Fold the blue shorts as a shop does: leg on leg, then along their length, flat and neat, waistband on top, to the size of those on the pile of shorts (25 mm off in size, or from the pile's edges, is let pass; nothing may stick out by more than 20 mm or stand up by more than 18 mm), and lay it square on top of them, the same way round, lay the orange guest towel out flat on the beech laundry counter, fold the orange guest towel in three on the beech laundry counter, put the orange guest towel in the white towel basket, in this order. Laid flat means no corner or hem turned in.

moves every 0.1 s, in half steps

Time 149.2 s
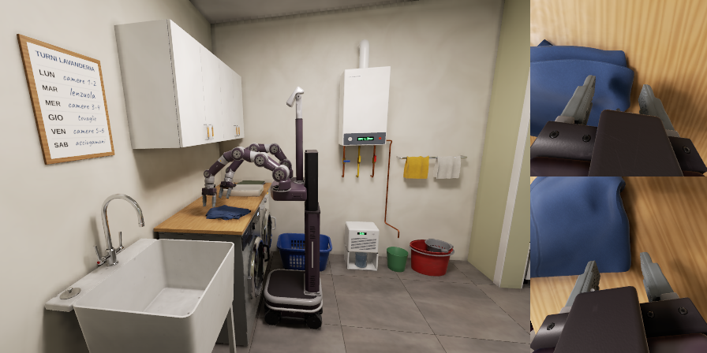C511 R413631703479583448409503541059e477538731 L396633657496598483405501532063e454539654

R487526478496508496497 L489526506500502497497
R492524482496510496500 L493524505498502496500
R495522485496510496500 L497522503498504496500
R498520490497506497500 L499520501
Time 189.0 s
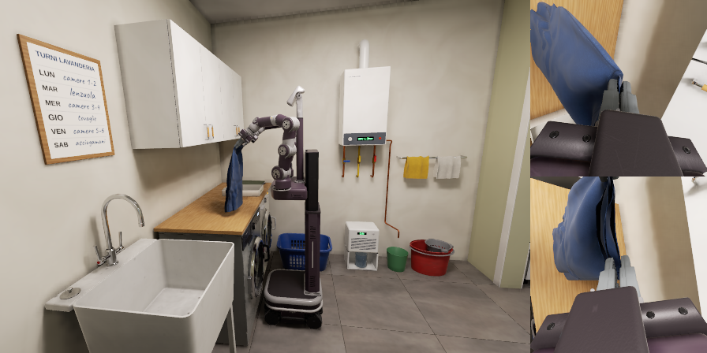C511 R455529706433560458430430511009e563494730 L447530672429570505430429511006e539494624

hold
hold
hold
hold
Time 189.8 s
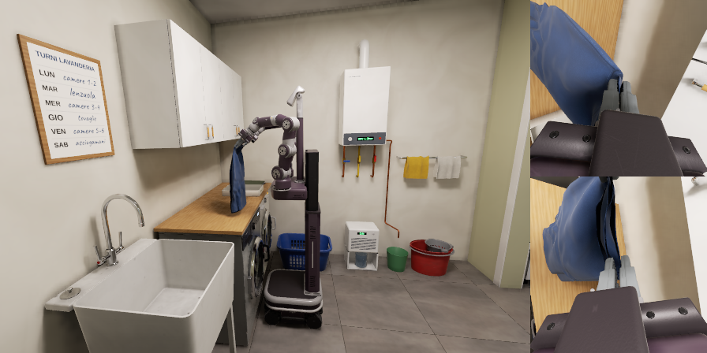C511 R455529706433560458430430511009e563494730 L447530672429570505430429511006e539494624

hold
hold
hold
hold
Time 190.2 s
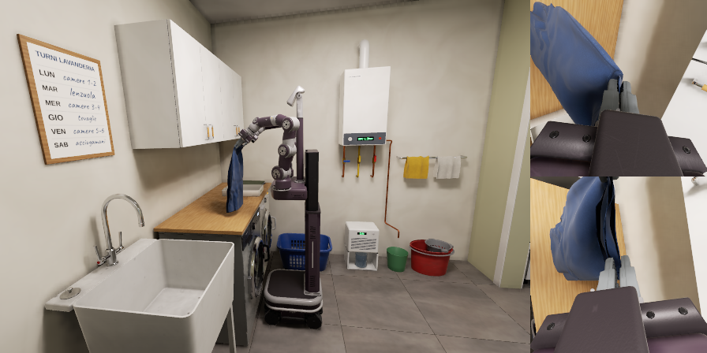C511 R455529706433560458430430511009e563494730 L447530672429570505430429511006e539494624

hold
hold
hold
hold
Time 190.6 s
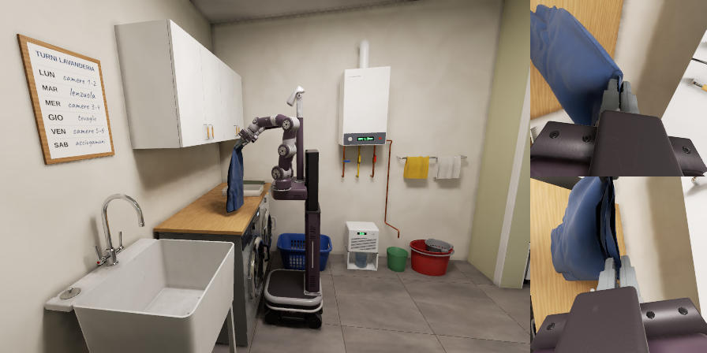C511 R455529706433560458430430511009e563494730 L447530672429570505430429511006e539494624

hold
hold
hold
hold
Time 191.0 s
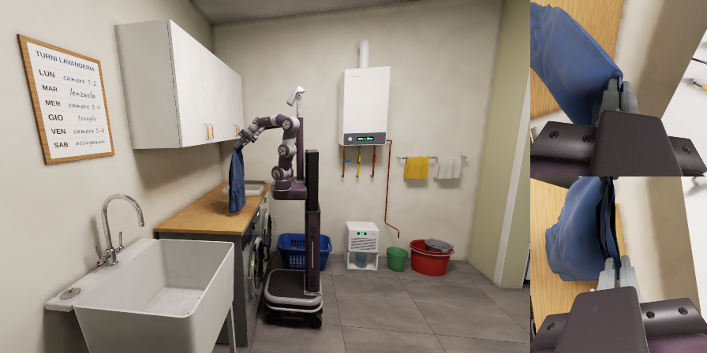C511 R455529706433560458430430511009e563494730 L447530672429570505430429511006e539494624

hold
hold
hold
hold
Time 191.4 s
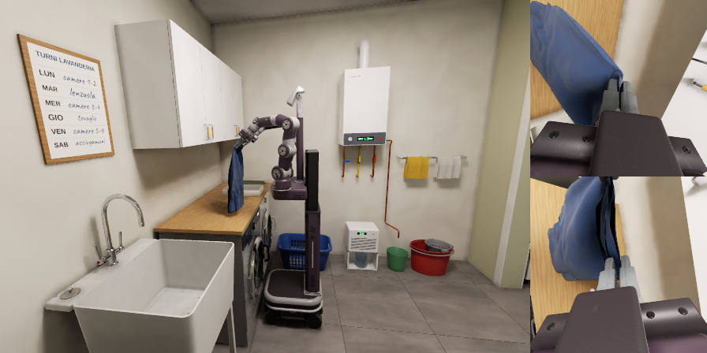C511 R455529706433560458430430511009e563494730 L447530672429570505430429511006e539494624

hold
hold
hold
hold
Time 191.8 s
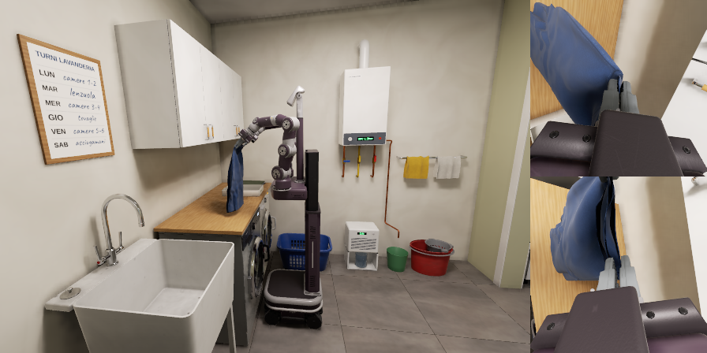C511 R455529706433560458430430511009e563494730 L447530672429570505430429511006e539494624

hold
hold
hold
hold
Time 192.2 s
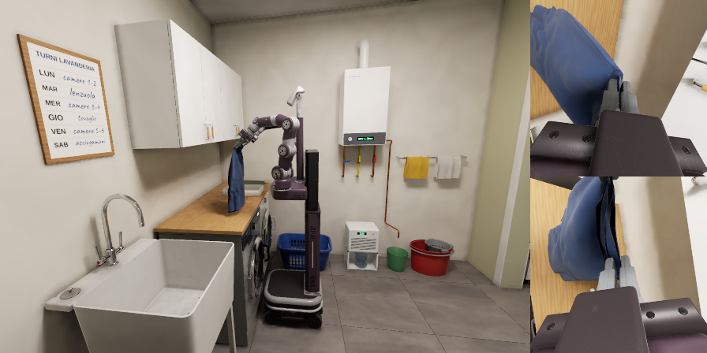C511 R455529706433560458430430511009e563494730 L447530672429570505430429511006e539494624

hold
hold
hold
hold
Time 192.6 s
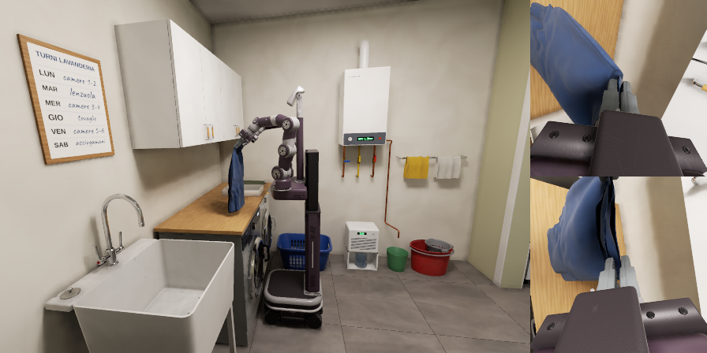C511 R455529706433560458430430511009e563494730 L447530672429570505430429511006e539494624

hold
hold
hold
hold
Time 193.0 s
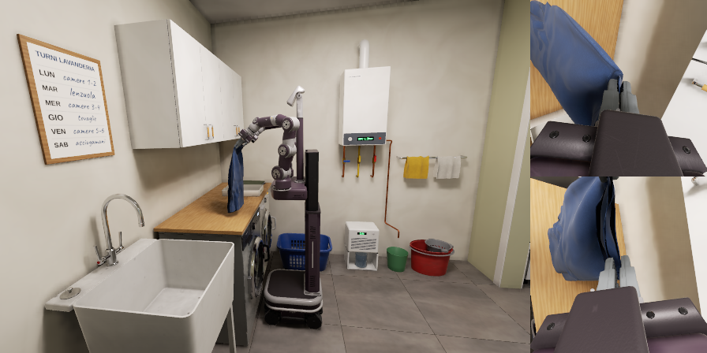C511 R455529706433560458430430511009e563494730 L447530672429570505430429511006e539494624

hold
hold
hold
hold
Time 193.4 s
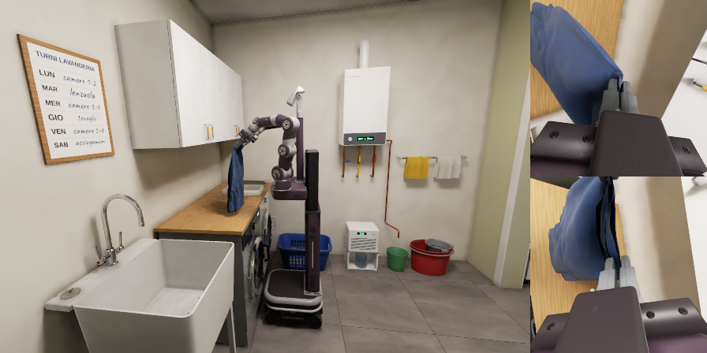C511 R455529706433560458430430511009e563494730 L447530672429570505430429511006e539494624

hold
hold
hold
hold
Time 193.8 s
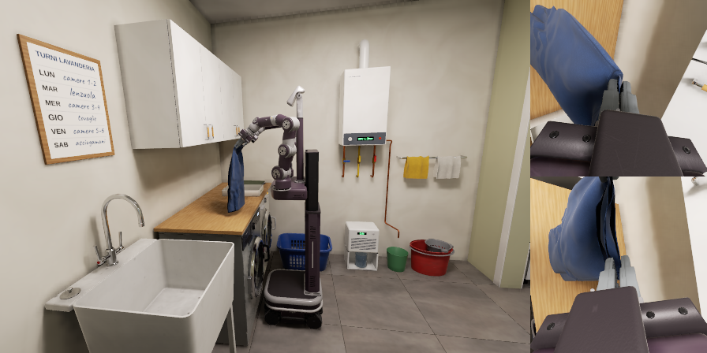C511 R455529706433560458430430511009e563494730 L447530672429570505430429511006e539494624

hold
R504504490e503516505 L504502490499500499500e506516500
R506508478499500499500 L506508478500500497500
R508510470500500497500 L508510470500500497500
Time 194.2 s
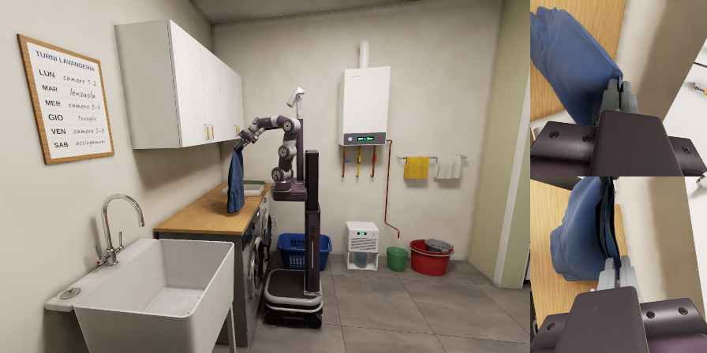C511 R455530703433561458429430512009e563497731 L447532669430571505430430511006e540496623

R511510467500500497500 L509510465498500496500
R512516465498500496500 L511516464
R511516467 L511516467498500496500
R508514473498500496500 L507514474
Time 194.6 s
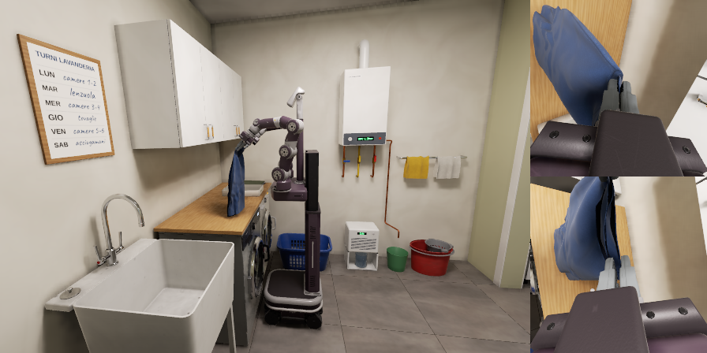C511 R458533696434562458428432512009e563496735 L450535662432573505428432512006e546497622

R505512483 L505512483498498496500
R495512493 L495512493
R486512501 L484512499
R471510506 L469510505
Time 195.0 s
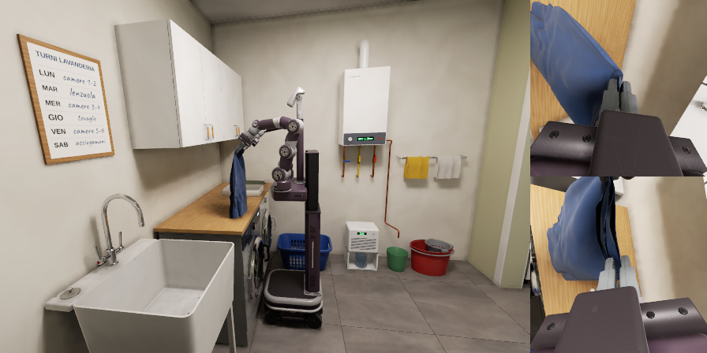C511 R456536695435563457427433512009e561496735 L448538661433574504426433512006e546497624

R461508508 L459508507
R451510510 L452508508
R448510510 L449508509
R449510509 L451510507
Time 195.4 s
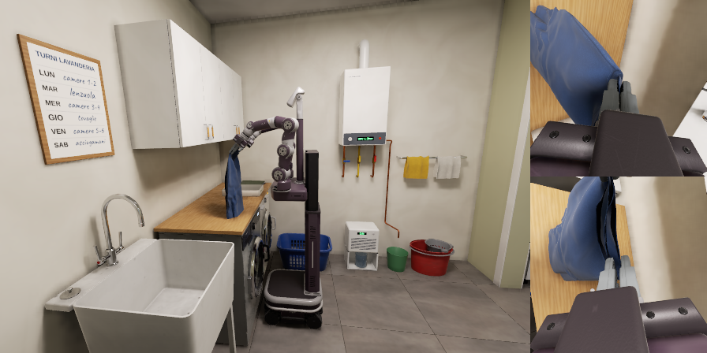C511 R446538696435563457427433512009e553494732 L438540662434575504426434512006e539494629

R455510508 L452510508
R461510508 L458510508
R464510508 L464510508
R465512509 L466512508
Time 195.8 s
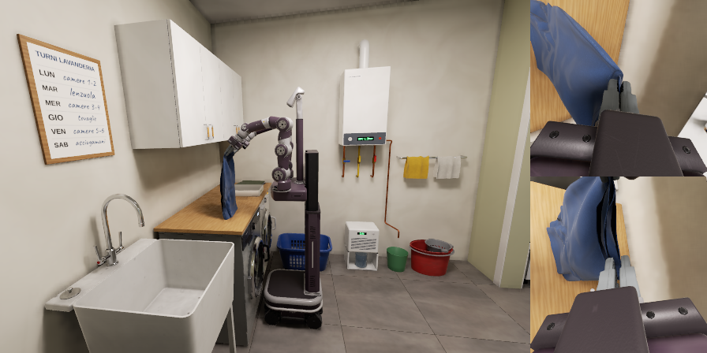C511 R438541698435563457427433512009e544493731 L430542664434575504426434512006e531493634

R468514509 L468514509
R468514509 L468514509
R468514512 L469514510
R468516512 L469516510
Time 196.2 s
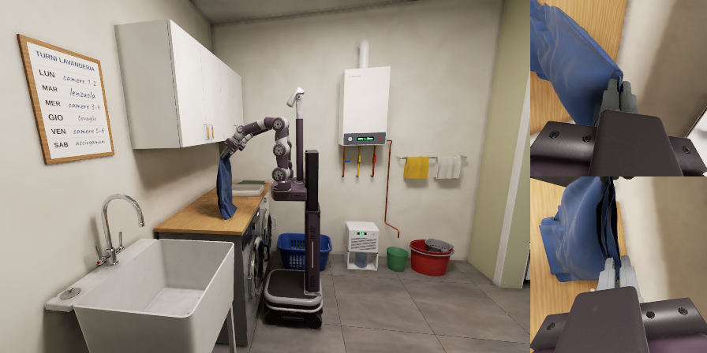C511 R430544700435563457427433512009e536493730 L422546666434575504426434512006e524493637

R468518512 L468516512
R468518512 L465518512
R467518513 L467518513
R465520515 L465520515
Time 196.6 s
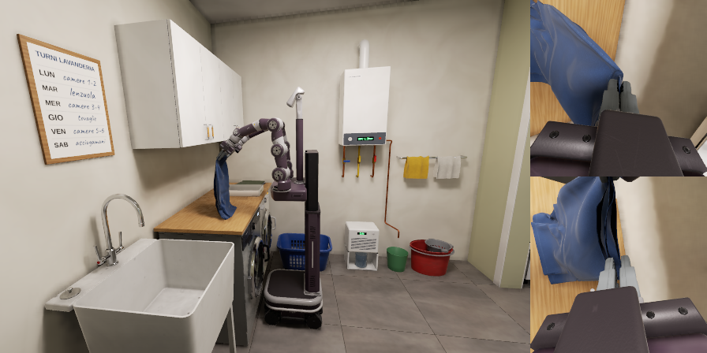C511 R423549703435563457427433512009e528494730 L414550669434575504426434512006e516493640

R464522516 L467522516500502503500
R466522518 L466524518
R466522518 L466522518
R467524519 L466522518
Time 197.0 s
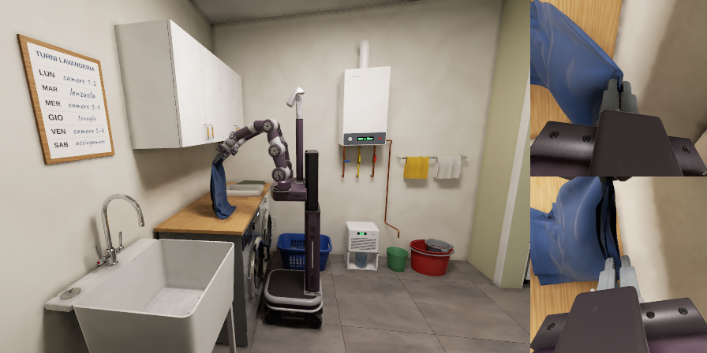C511 R415554706435563457427433512009e519496730 L407556672433574504427433512006e508495644

R468526517 L467524516
R468526517500500500500 L468526517500500500500
R467524516 L468524517
R466524518500502500500 L466524518500500500500
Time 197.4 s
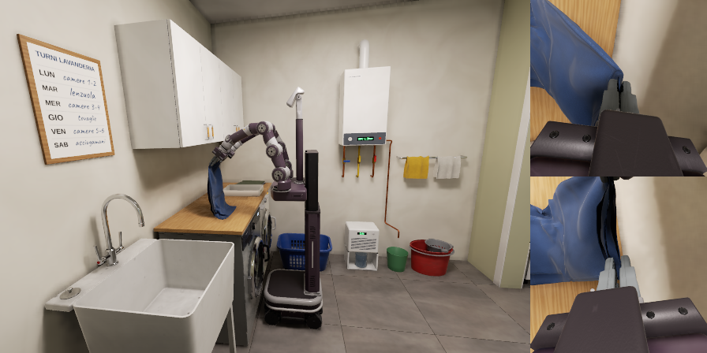C511 R407560710436563457426434512009e511498731 L399562676434575504426434512006e499497647

R466526518500502497500 L466526518499500499500
R467528519 L467528516
R468528517 L468528517501500499500
R472528513500500500500 L472528513501500499500
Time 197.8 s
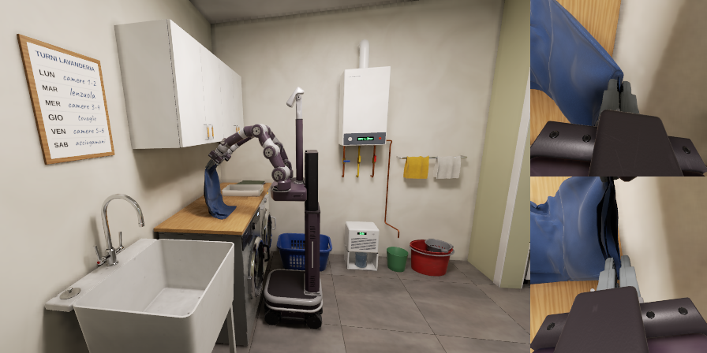C511 R400566714437565457425435512009e502503733 L391568680435576504425435512006e491501651

R477528511499500499500 L477528511
R479530508 L479530508499500499500
R482532508500500497500 L482532508
R483532507 L485534505500500497500
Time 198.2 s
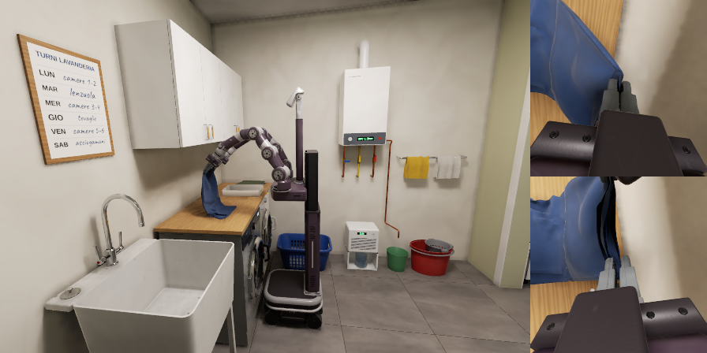C511 R395573715439566456423437512009e495507734 L387575682437577503424437513006e484506654

R488534505500502497500 L486534504
R489530503 L489530503500500497500
R493524502500500497500 L493524502
R499512501 L497512500
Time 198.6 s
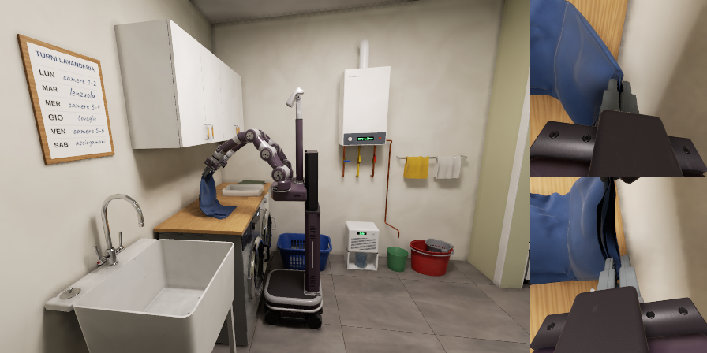C511 R392580716440567456422439513009e490510735 L384581682438579503422438513006e480509656

hold
hold
hold
R501498499
